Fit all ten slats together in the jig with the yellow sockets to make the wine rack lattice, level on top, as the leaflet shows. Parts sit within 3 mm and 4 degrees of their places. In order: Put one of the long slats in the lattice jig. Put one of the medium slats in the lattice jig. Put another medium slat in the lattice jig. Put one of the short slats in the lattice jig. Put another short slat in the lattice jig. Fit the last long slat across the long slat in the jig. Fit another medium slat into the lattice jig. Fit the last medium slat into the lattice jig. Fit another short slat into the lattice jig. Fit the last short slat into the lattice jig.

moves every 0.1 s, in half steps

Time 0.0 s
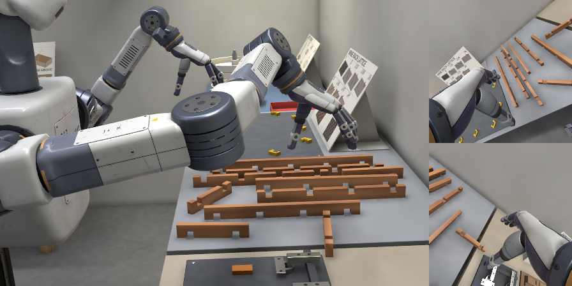C518 R546597530500600500600500498096t515488623i521606624m504606625r487607622l472604602e491565454 L481589639500600500400500502096t515512623i521394624m504394625r487393622l472396602e403602648

hold
B500504497
B500513491
B500526482
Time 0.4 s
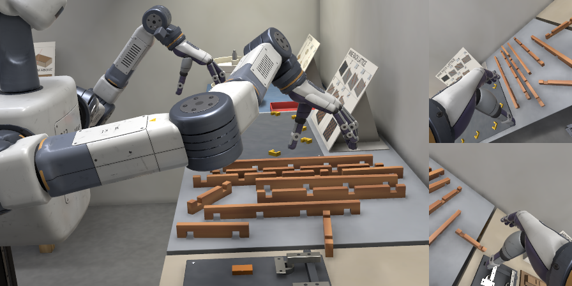C518 R547597530500600500600500496096t515488623i521606624m504606625r487607622l472604602e491565455 L483589640500600500400500504096t515512623i521394624m504394625r487393622l472396602e405602651

B500539474
B499550467
B497557461
B495561458
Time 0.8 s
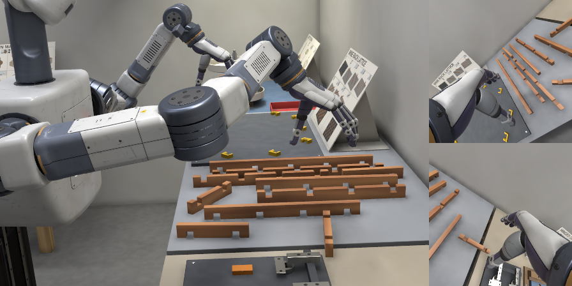C518 R548597537500600500599500486096t515488623i521606624m504606625r487607622l472604602e485565466 L496589653500600500401500514096t515512623i521394624m504394625r487393622l472396602e418601669

B493563457
B492562458
B491558460
B490550465
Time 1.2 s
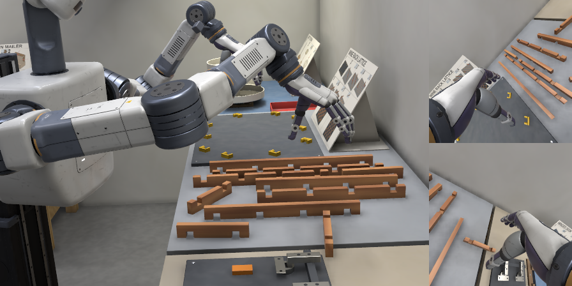C518 R548597543500600500597500475096t515488623i521606624m504606625r487607622l472604602e477565481 L509589664500600500403500525096t515512623i521394624m504394625r487393622l472396602e436601691

B490539471
B493527479
B497511489
hold
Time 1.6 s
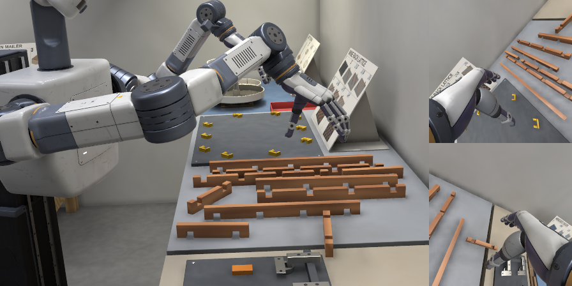C518 R547597546500600500595500468096t515488623i521606624m504606625r487607622l472604602e472565489 L516590669500600500405500532096t515512623i521394624m504394625r487393622l472396602e444601701

hold
hold
hold
hold
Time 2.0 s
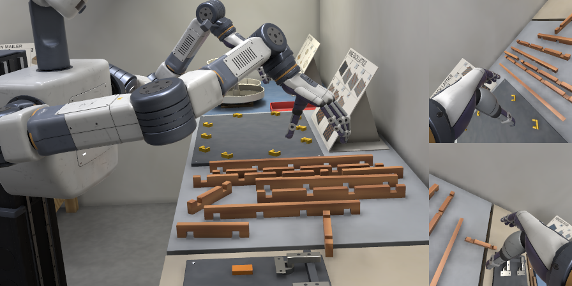C518 R547597545500600500595500468096t515488623i521606624m504606625r487607622l472604602e472565488 L516589668500600500405500532096t515512623i521394624m504394625r487393622l472396602e444602700

hold
hold
L508500490503508499500t500496501i500504501m500505500r500505500l500503502
L518500485503516497500t500489501i500512501m500512500r500512500l500509505
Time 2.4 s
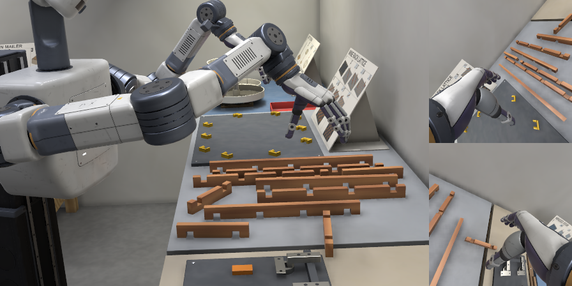C518 R546597545500600500595500468096t515488623i521606624m504606625r487607622l472604602e472565489 L517589667501600501406500535096t515509624i521398625m504397625r488397622l472398603e444601700

L530500477504528495500t500489501i500514501m500512500r500512500
L539500467505536493500t500488500i500511500m500512500r500512500l501509504
L547500457507546492500t500488500i500511500m500512500r500512500l501510503
L556500452506552489500t500488500i500510500m500512500r500512500l500511502
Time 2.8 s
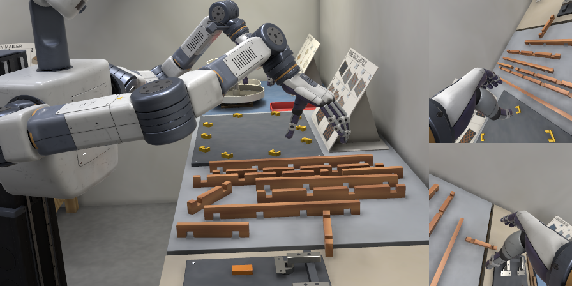C518 R547597545500600500595500468096t515488623i521606624m504606625r487607622l472604602e472565489 L525589660506600504419502559064t515493624i521415626m504414625r488414622l473412609e448596701

L559500449505556487500t500495500i500502500m500501500r500506500l500506501
L561502450505558487500t500487499i500506499m500503499r500503500l500503500
L561508450503558486500t500498500i500501500m500501500
L561518450501556485500t501489499i500508500m500506500r500501500
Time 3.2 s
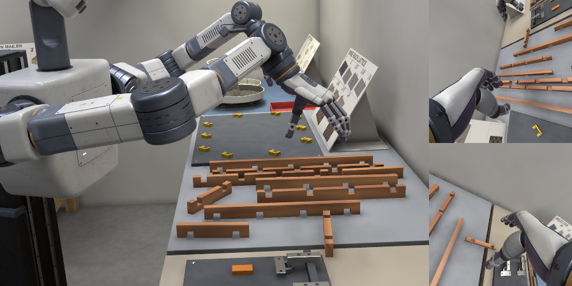C518 R547597545500600500595500468096t515488623i521606624m504606625r487607622l472604602e472565489 L538590650516599503449506586050t515484624i521420625m504418625r488418622l473417609e455584700

L561540450499558485500t500503500i500499500m500502500r500501500
L557564453498556487500i500499500m500501500
L551592459498550489500
L542612466498542489500
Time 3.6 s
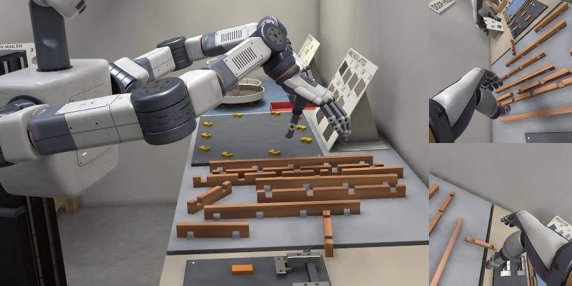C518 R547597545500600500595500468096t515488623i521606624m504606625r487607622l472604602e472565489 L549604641524597495485509598051t515486624i521420625m504420625r488419622l473417609e462572697

L530626477497534490500e534490482
L520628486496526492500e531502484
L512616491498518495500
L506598496499512497500
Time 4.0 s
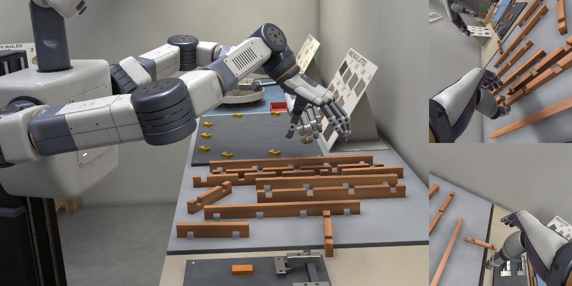C518 R547597545500600500595500468096t515488623i521606624m504606625r487607622l472604602e472565489 L553626638526596489501511599051t515486624i521420626m504420625r488419622l473417609e469571694

L503576499499508497500
L500558500499506497500
L500534500
L500518500500502500500
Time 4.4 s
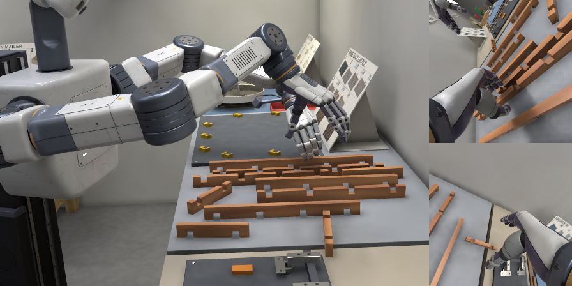C518 R547597545500600500595500468096t515488623i521606624m504606625r487607622l472604602e472565489 L554638637527595488506511599051t515486624i521420626m504420625r488419622l473417609e472572692

hold
hold
L500500500
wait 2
L501502498
L499504496
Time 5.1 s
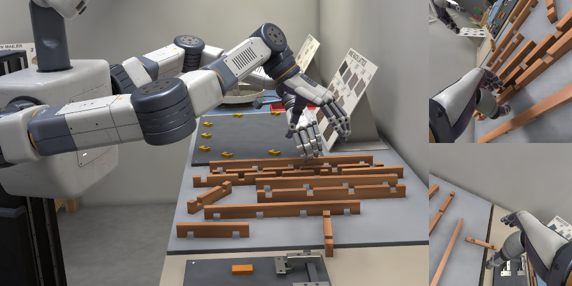C518 R547597545500600500595500468096t515488623i521606624m504606625r487607622l472604602e472565489 L554639637527595488506511599051t515486624i521420626m504420625r488419622l473417609e472572691

L499506496
L499510497
L500512500
L500512500
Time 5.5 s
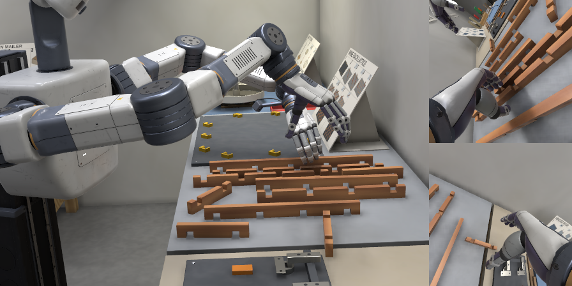C518 R547597545500600500595500468096t515488623i521606624m504606625r487607622l472604602e472565489 L554641637527595488506511599051t515486624i521420626m504420625r488419622l473417609e473572691

L500510500
L500510500
L500510500
L500512500e508494495
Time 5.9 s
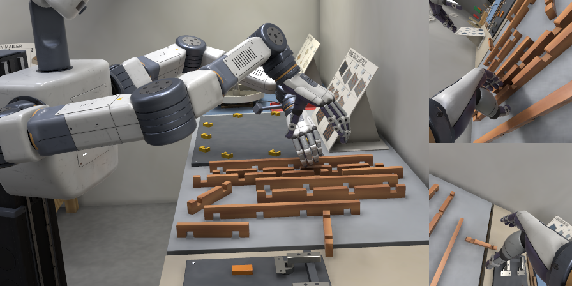C518 R547597545500600500595500468096t515488623i521606624m504606625r487607622l472604602e472565489 L554643637527595488506511599051t515486624i521420626m504420625r488419622l473417609e473572691

L500512500e508492495
L500512500e506488494
L500512500
L500510500
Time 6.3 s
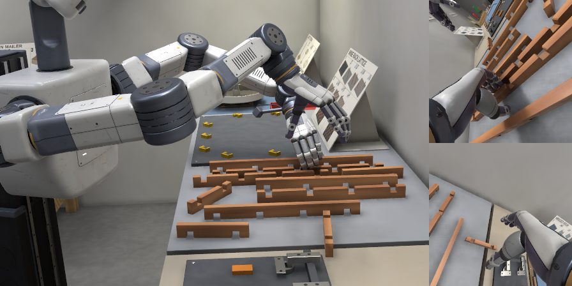C518 R547597545500600500595500468096t515488623i521606624m504606625r487607622l472604602e472565489 L554646637527595488506511599051t515486624i521420626m504420625r488419622l473417609e475570690

L500510500
L500512500
hold
L500504500
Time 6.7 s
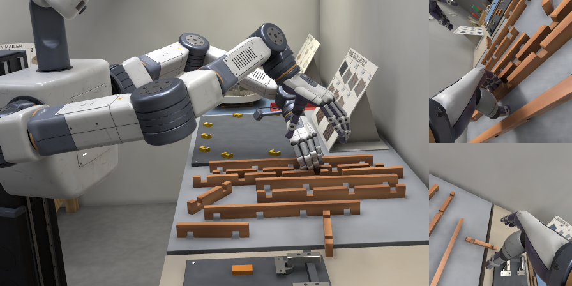C518 R547597545500600500595500468096t515488623i521606624m504606625r487607622l472604602e472565489 L554648637527596488506511599051t515486624i521420626m504420625r488419622l473417609e475571689

hold
hold
Lt500494500i500506500m500506500r500506500l500505500
L500502500503500499500t500488500i500512500m500512500r500512500l500511500
L500502500506498500500t500496500i500505500m500505500r500506500l500506500
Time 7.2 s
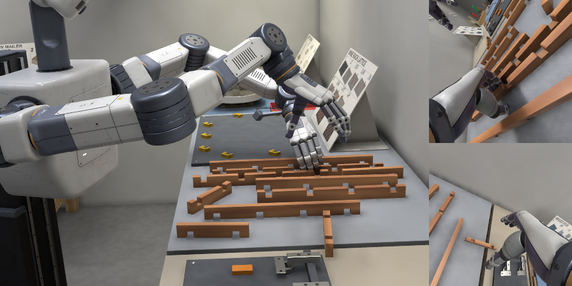C518 R547597545500600500595500468096t515488623i521606624m504606625r487607622l472604602e472565489 L554648637527595488506511599040t515481624i521425626m504426625r488425622l473422609e475571689

L500502500508498501500t500497500i500500499m500497500r500501500
L500502500509496499500t501483496i500508498m500503499r500503500l500504500
L500504500511496500500t502472492i500515497m500508498
L500504500511496500500t502477493r500505500l500505500
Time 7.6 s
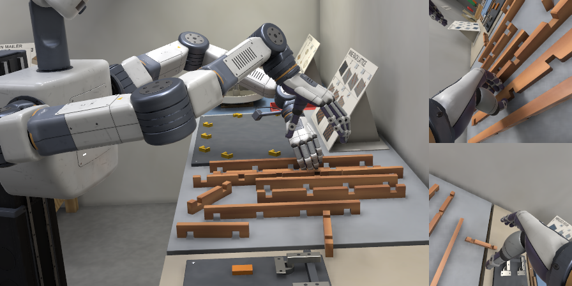C518 R547597545500600500595500468096t515488623i521606624m504606625r487607622l472604602e472565489 L554648637528596494504505600024t515470623i521432624m504429625r488429622l473427609e475569689

L500506500511496500500t501489497i500507499m500505500r500505500l500505500
L502500501500500500500t502489497i499508498m500502500
L502502501t502491497i499507498
hold
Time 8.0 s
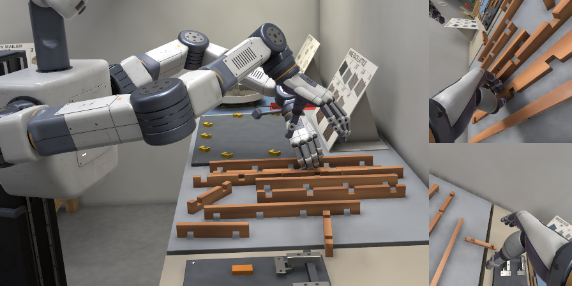C518 R547597545500600500595500468096t515488623i521606624m504606625r487607622l472604602e472565489 L554648637528596497503503600014t515464622i521434625m504435624r488435622l472433609e476568689

hold
hold
hold
Rt500501500i500499500m500499500r500499500l500499500 L500498500t501493497
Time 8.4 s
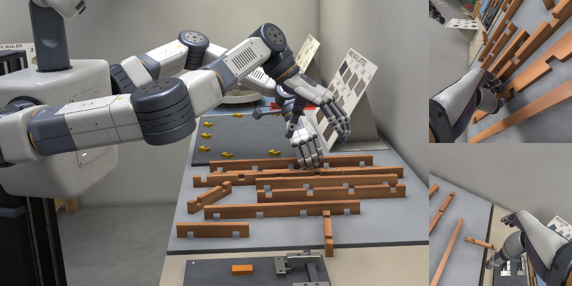C518 R546597545500600500595500468096t515488623i521606624m504606625r487607622l472604602e472565489 L554648637528596497503503600014t515464622i520434624m504435624r488435622l472433609e476569689

R501500498500506500500t500512501i500488501m500488500r500488500l500491505 L500486500t501500500i500503500m500497501
R499500496500514500500t500512501i500486501l500492504 L500466500t500505501i500501500m500496501
R499500491500522500500t500514501i500487500m500488500r500489500 L500444500t499513504i501495502m500498502r500497500l500497500
R498500487500530500500t500513500i500488500m500488500r500488500l501489503 L498426499499498502500m500499501
